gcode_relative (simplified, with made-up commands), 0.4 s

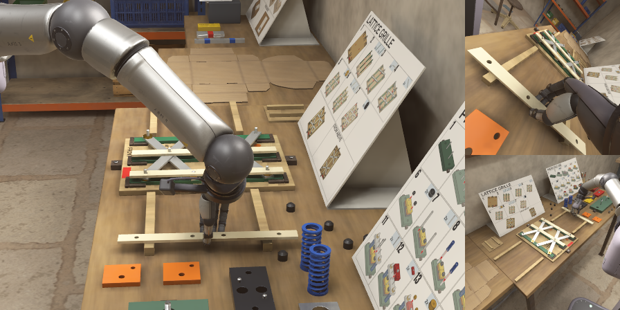R 392 -477 27, -10 3 -99, 30 95 0, 17, tips 13 24 104, 19 53 106, 3 54 105, -10 54 102. Base. Camera 71 -1491 628, 31 86 -40, 94 -33 1

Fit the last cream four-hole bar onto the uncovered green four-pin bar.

G91 G1 X13.4 Y49.0 Z39.8 A0.0 B0.0 C0.3 S2.0
